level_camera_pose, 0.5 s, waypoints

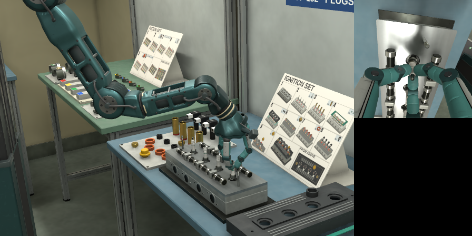R 125 602 1312, 0 100 1, -100 0 -8, 5, tips 0 -12 151, 9 5 150, -10 6 151. Base. Camera 715, -2 33 95, 100 6 0
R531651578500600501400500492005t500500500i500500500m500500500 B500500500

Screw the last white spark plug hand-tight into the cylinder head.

R531651578500600500405500468003t500499500i501500500m499500500
